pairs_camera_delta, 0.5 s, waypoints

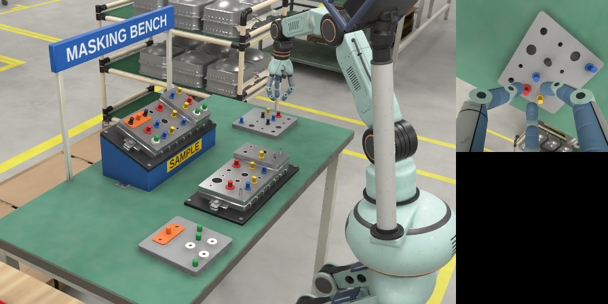R 188 -210 2190, -4 89 45, -90 -22 37, 27, tips 0 -21 147, 19 11 147, -19 11 146. Base. Camera 949, 4 -88 -46

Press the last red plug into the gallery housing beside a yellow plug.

position x=+8 y=+26 z=+69 rotation rx=+0.2 ry=+7.4 rz=+4.1 grip=+1 thumb thumb_x=+0 thumb_y=+0 thumb_z=+0 index index_x=+0 index_y=+0 index_z=+0 middle middle_x=+1 middle_y=+0 middle_z=+0 | base forward=+0 left=+0 turn_left=+0.0
